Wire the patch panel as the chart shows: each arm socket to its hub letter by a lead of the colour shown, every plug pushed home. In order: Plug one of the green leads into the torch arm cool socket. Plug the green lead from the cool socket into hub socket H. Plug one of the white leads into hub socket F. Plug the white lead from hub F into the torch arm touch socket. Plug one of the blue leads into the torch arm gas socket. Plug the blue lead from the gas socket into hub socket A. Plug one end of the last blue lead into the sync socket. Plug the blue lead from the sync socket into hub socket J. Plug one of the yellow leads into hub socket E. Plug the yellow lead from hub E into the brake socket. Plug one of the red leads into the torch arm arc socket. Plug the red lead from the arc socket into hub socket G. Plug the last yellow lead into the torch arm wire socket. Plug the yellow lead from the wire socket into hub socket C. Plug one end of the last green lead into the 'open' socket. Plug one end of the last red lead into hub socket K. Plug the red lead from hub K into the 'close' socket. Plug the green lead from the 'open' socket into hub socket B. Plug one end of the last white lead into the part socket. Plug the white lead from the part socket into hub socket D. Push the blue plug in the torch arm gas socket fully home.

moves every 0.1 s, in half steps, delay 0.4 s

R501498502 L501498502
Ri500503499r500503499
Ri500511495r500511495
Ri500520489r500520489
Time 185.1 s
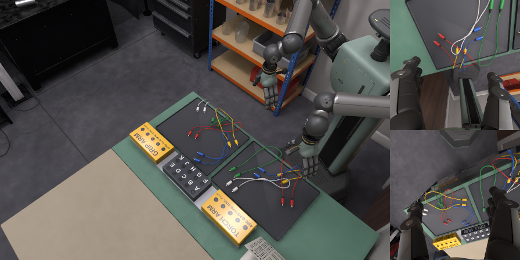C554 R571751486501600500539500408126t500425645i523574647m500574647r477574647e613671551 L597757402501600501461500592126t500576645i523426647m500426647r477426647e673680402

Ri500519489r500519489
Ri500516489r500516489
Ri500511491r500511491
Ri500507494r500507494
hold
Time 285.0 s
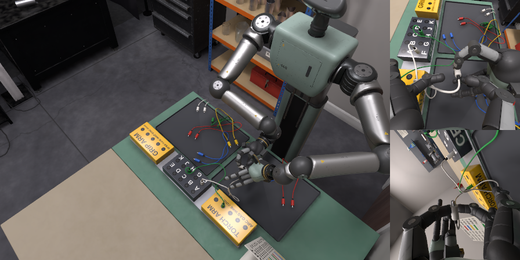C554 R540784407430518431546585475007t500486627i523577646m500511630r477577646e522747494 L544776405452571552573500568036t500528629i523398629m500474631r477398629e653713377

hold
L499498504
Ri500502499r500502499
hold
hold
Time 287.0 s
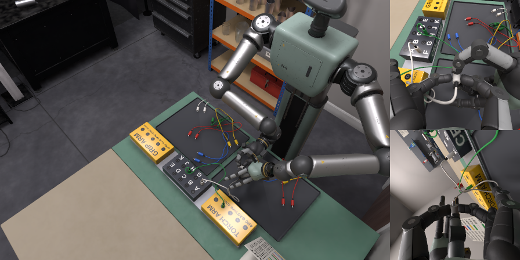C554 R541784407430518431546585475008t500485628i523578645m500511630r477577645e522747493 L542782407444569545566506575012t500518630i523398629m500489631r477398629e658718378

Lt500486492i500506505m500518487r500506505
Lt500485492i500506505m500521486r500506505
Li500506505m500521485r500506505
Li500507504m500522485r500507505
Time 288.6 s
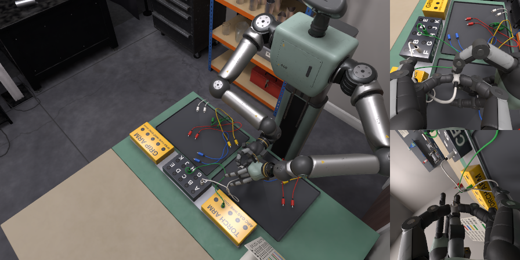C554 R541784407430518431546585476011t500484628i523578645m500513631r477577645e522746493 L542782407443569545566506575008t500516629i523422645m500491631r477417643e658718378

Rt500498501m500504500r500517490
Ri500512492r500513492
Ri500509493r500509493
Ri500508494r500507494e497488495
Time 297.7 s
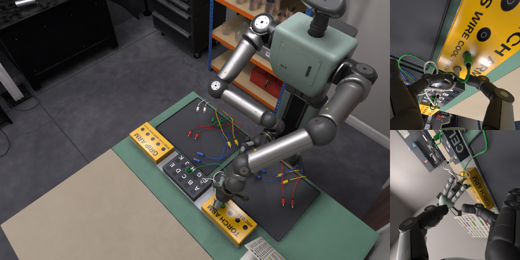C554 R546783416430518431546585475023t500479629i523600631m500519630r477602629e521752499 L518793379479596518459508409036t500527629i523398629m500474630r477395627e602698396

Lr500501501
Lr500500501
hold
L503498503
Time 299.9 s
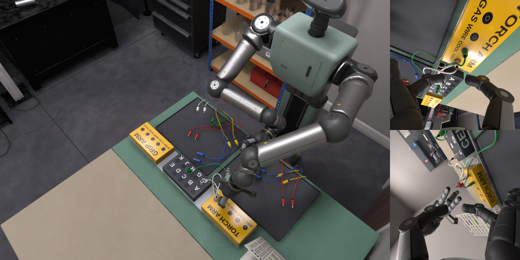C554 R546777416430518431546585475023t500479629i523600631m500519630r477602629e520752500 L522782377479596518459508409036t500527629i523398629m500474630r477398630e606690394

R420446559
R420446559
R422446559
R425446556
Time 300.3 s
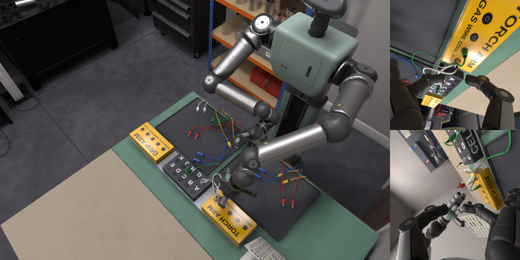C554 R535770424430518431546585476023t500479629i523600631m500520630r477602629e509750513 L522782377479596518459508409036t500527629i523398629m500474630r477398630e606690394

R432452552
R440458543
R460470531
R474480521
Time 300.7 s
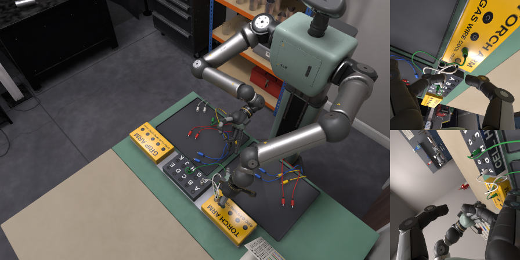C554 R518759437430518430546585476023t500479629i523600631m500520630r477602629e497741532 L522782378479596518459508409036t500527629i523398629m500474630r477398630e606690394

R489488510
R500494502
hold
hold
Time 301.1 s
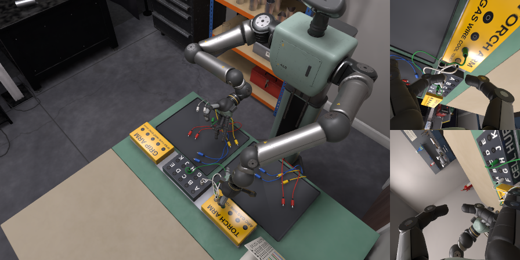C554 R506751445430518430546585476023t500479629i523600631m500520630r477602629e492733544 L522781378479596518459508409036t500527629i523398629m500474630r477398630e606690394

hold
hold
hold
hold
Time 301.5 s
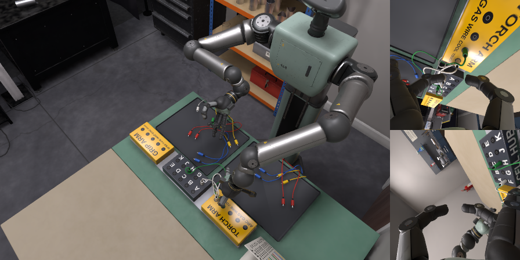C554 R505750445430518431546585475023t500479629i523600631m500520630r477602629e492732544 L522782378479596518459508409036t500527629i523398629m500474630r477398630e606690394

hold
R504498499
R508502494502498499500
R512510486505496495500
R516518477508494492500
R522526466511490488500
R530532460514486485500e498478465
R538538454518484484500e498472458
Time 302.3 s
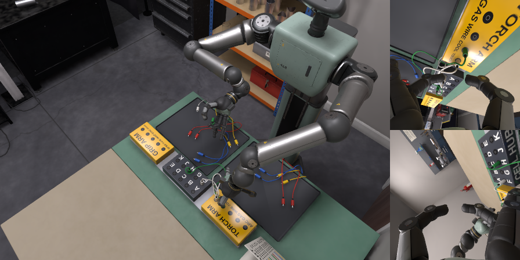C554 R506752444431520430548585478023t500479629i523600631m500520630r477602629e492733543 L522781378479596518459508409036t500527629i523398629m500474630r477398630e606690394

R545540449521482480500e499472452
R554544447524480479500e501464445
R562546449526478477500e502460441
R565546450528476476500e506460442
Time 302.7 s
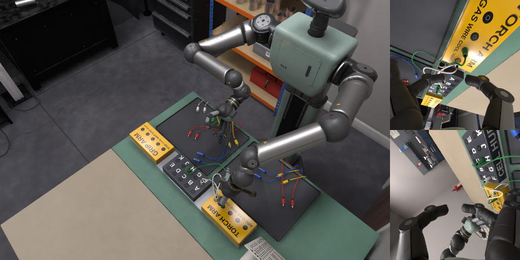C554 R511760435441535427558581491023t500479629i523600631m500520630r477602629e492731536 L522781378479596518459508409036t500527629i523398629m500474630r477398630e606690394

R568544457530474476500e509456447
R571540461530474476500e511454447
R571536468531476474500e519454445
R570532476532478477500e520450443
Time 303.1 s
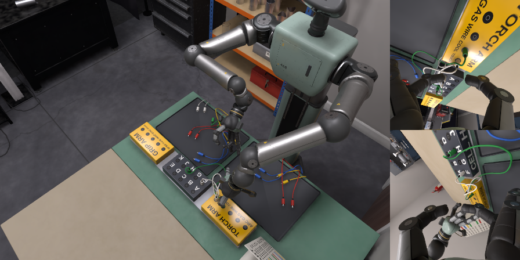C554 R524771423461557428570569516023t500479629i523600631m500520630r477602629e494723523 L522782378479596518459508409036t500527629i523398629m500474630r477399630e606690394

R568526481534478477500e526450443
R564518489532478479500e525450448
R559510494531480481500e530448454
R554504499531482483500e534450455
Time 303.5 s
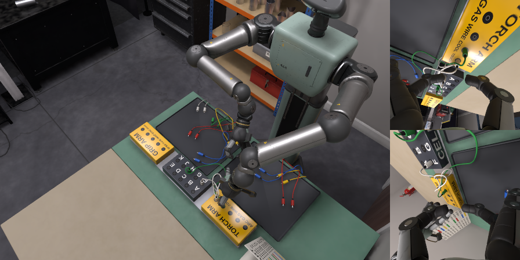C554 R540781415485578439575549544023t500479629i523600631m500520630r477602629e498713510 L522781378479596518459508409036t500527629i523398629m500474630r477398630e606690394

R549498501529484482500e535450459
R542494504527486484500e533460465 L503500503
R534484502524488487500e532458469
R531486507521488489500e534460471
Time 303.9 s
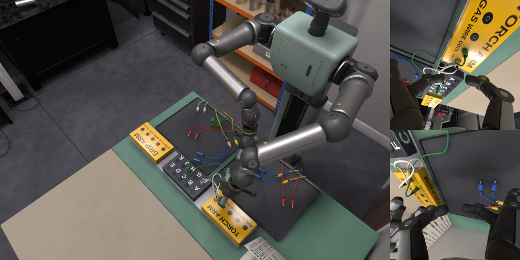C554 R553784413505591458573525564023t500479629i523600631m500520630r477602629e504701499 L522781377479596518459508409036t500527629i523398629m500474630r477399630e606689394

R525484506519490490500e528468478
R521482505516494492500e528476478
R517484506512496493500e525480481
R513486505510496494500e520484486
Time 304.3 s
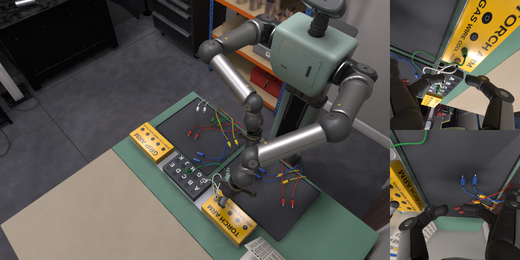C554 R561782414518596477567505574023t500479629i523600631m500520630r477602629e512691492 L522781377479596518459508409036t500527629i523398629m500474630r477399630e606690394

R507490504507496498500e515490489
R505494503502498499500e508498494
Re502498499
hold
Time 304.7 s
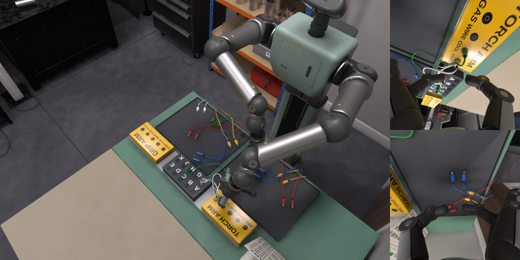C554 R565779415524596488564494576023t500479629i523600631m500520630r477602629e517686488 L522781377479596518459508409036t500527629i523398629m500474630r477399630e606690394

hold
hold
hold
hold
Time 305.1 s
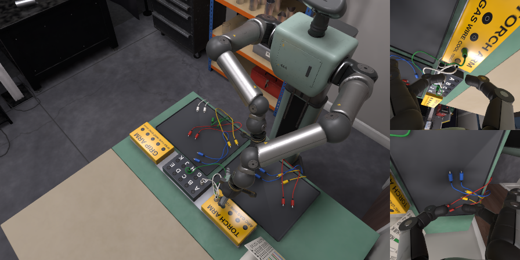C554 R566778415525596489564492577023t500479629i523600631m500520630r477602629e518685488 L522781377479596518459508409036t500527629i523398629m500474630r477399630e606690394

R499500506
R497500505
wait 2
R501502502
R501522502
R501544502
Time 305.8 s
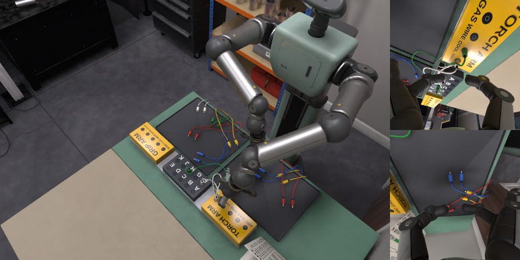C554 R565779415525596489564492577023t500479629i523600631m500520630r477602629e517685488 L522781377479596518459508409036t500527629i523398629m500474630r477399630e607690394

R500564502
R500576502
R501572502
R501560504
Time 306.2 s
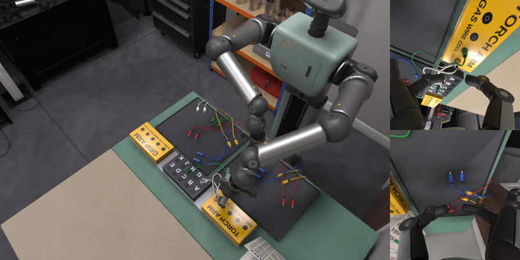C554 R566782415525596489563492577023t500479629i523600631m500520630r477602629e517688487 L522781377479596518459508409036t500527629i523398629m500474630r477399630e607690394

R501542504
R501528504
R500512502
hold
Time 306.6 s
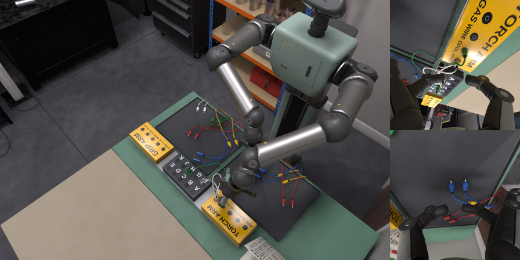C554 R566798415525596490563492577023t500479629i523600631m500520630r477602629e518698485 L522782377479596518459508409036t500527629i523398629m500474630r477399630e606690394

hold
hold
R501508504500492500500
R501518504500484500500
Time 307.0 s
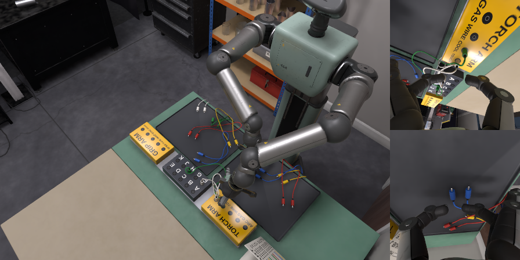C554 R565803415525596489564492577023t500479629i523600631m500520630r477602629e518701484 L522781377479596518459508409036t500527629i523398629m500474630r477399630e607690394

R500524502500476500500
R498528501500474500500
R499536504500482500500
R501538502500490500500
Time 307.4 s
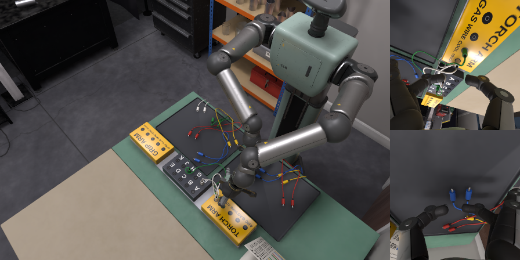C554 R566806415526596491559492581023t500479629i523600631m500520630r477602629e519701483 L522781377479596518459508409036t500527629i523398629m500474630r477399630e607690394

R500532502
R499526504
R501514504
hold
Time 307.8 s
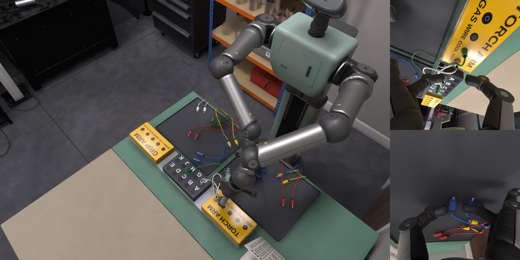C554 R565813415527596495547492588023t500479629i523600631m500520630r477602629e522705481 L522781377479596518459508409036t500527629i523398629m500474630r477399630e606690394

Rt500499503m500500501
hold
Rm500499501
Rt500498503
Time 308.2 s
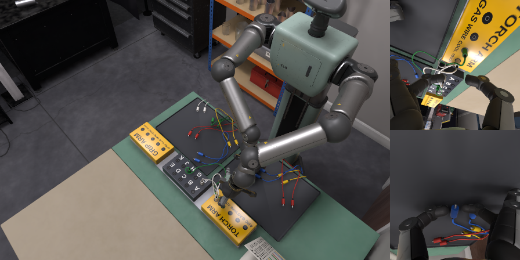C554 R565816415526596494546492588022t500480627i523600631m500520630r477602629e523707480 L522781377479596518459508409036t500527629i523398629m500474630r477399630e606690394

Rt500498504m500499500
hold
Rt500497504
hold
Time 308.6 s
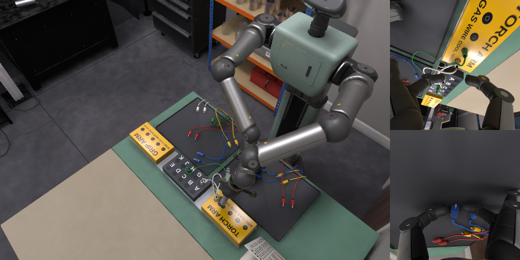C554 R565816415526596494546493588021t500480627i523600631m500519631r477602629e523707480 L522781377479596518459508409036t500527629i523398629m500474630r477399630e606690394

hold
hold
Rt500499503i500503498m500498500
Rt500503502m500495500
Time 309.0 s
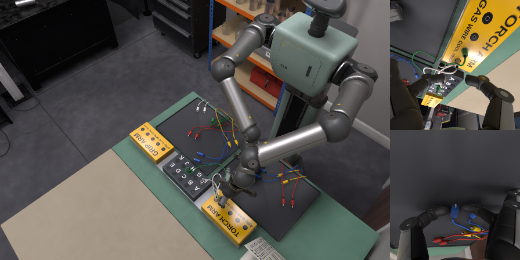C554 R565816415526596494546493588021t500480628i523600631m500519631r477602629e523707480 L522781377479596518459508409036t500527629i523398629m500474630r477399630e606690394

Rt500503501m500495500
Rt500503501m500495500
Rt500503501m500495500
Rm500495500
Rt500499500m500496498
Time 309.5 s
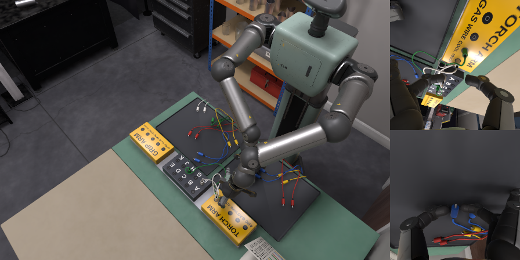C554 R565816415526596494547493588017t500482628i523602630m500516631r477602629e523707480 L522781377479596518459508409036t500527629i523398629m500474630r477399630e606690394

Rt500506496i500496504m500486490r500496503
Rt500513492i500494505m500477482r500494505
Rt500516491i500494505m500475481r500494505
Rt500516491i500494505m500476483r500494505
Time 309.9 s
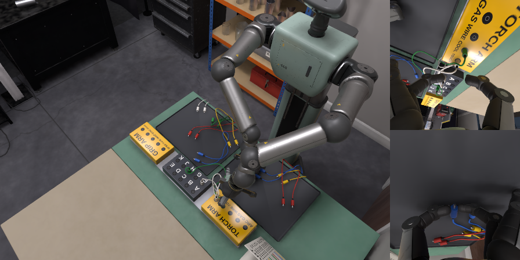C554 R565816415526596494546493588010t500484628i523603629m500512631r477602629e523707480 L522781377479596518459508409036t500527629i523398629m500474630r477399630e606690394

Ri500494505r500494505
R501504504500498500500t500516491i500494505m500476483r500493504
R501504504i500492506r500493504
Ri500491506r500493504
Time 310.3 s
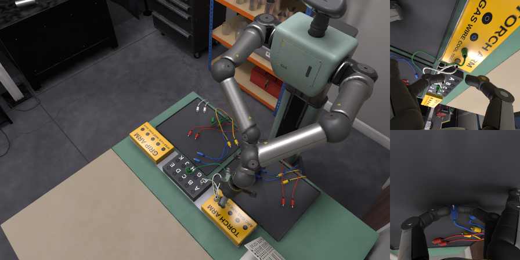C554 R565816415526596495546492588007t500485626i523599632m500509628r477597634e523707480 L522781377479596518459508409036t500527629i523398629m500474630r477399630e606690394

Rr500493504
Ri500494505m500475483r500493504
Rr500493503
hold
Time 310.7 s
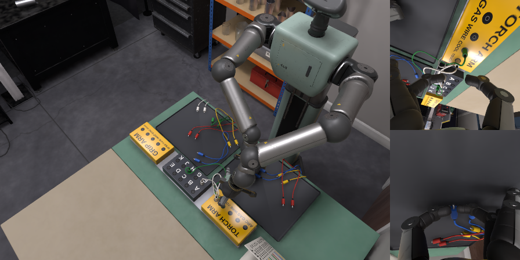C554 R565816415526596495546492589007t500485627i523597634m500509629r477588639e523707480 L522781377479596518459508409036t500527629i523398629m500474630r477399630e606690394

L503498505500502500500
R501498504 L512494509505520505500
R501492504i500493505r500498501 L524488512511542513500
R500480502 L535484517515560522500
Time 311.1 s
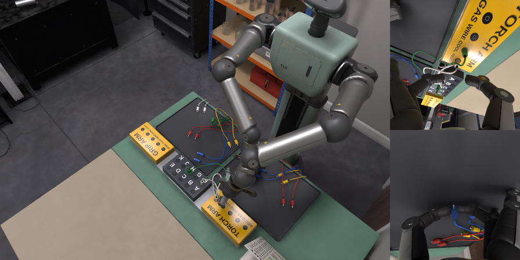C554 R565816415527596496546491589007t500485627i523597634m500509629r477580644e523707480 L522781377479596518459508409036t500527629i523398629m500474630r477399630e606690394

R500468500t500516490i500494504 L542482522515570532500
R501454502t500514492i500494504m500479486r500498501 L548482524510572544500
R501444504498500500500t500511494i500493504m500484490r500496502e492462508 L547480526504568550500
R490450500491496494500t500507496i500494504m500489494 L547480526497564555500
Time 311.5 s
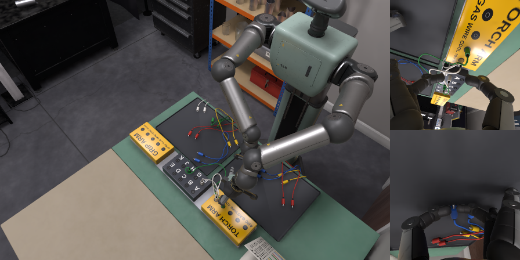C554 R565815416527596496546491589007t500485627i523593637m500509629r477578644e523706480 L525780379477593528440509420036t500527629i523398629m500474630r477399630e612689390

R474464498482492488500r500499501 L547480526490560559500
R460468495472488481500i500499500r500501500 L543480527479556563500e601516473
R452464493464484477500i500504497r500502499 L543480527471550563500e604518480
R450462492462484477500t500509495m500486492r500502499 L543480525463544559500e602520487
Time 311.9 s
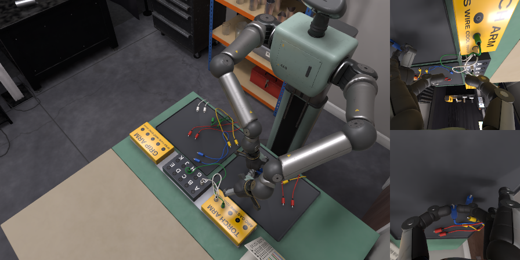C554 R565805415527596494545493589007t500485627i523585642m500509630r477575646e519699483 L535776384468582547408486462036t500527629i523398629m500474630r477399630e630688383

R453462491462484479500t500511494m500483489 L544480523453540559500e602516496
R453462489461486480500t500513492m500480487 L544480523446538553500e594518502
R455462491460488480500t500511494m500483490 L544480523439536547500e591518507
R457466492463490483500t500509495i500505497m500486492r500499500 L541480524432534541500
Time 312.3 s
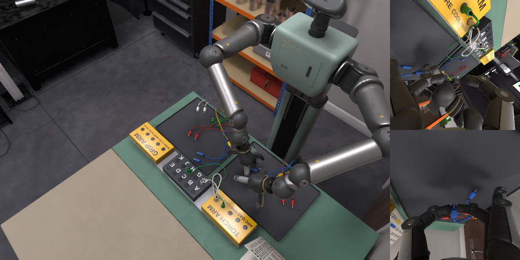C554 R557798413542588477536507593008t500485627i523582644m500510630r477576646e505700498 L544772389452572550419441507036t500527629i523398629m500474630r477399630e654691378

R463470493468492488500t500511494m500483490r500500501 L535482525428532534500e569512514
R472476495475494492500t500508496m500487493r500499500 L517498533428530526500e533514508
R482484498483496494500t500507496m500489494 L492516541434526519500
R489494502491498496500i500503498r500500499 L465532541458516511500
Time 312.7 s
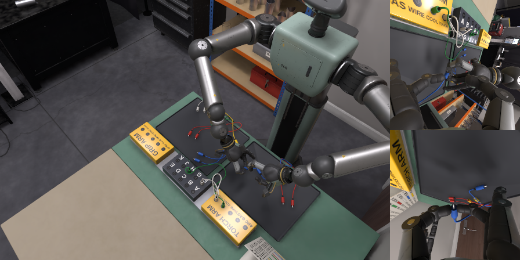C554 R547789409557571458530530591007t500485627i523583644m500510630r477577645e497705512 L554768393436568535455430555036t500527629i523398629m500474630r477399630e675694380

L448542539485506503500
L449536531
R501498502 L468522521
R503496503 L487510513
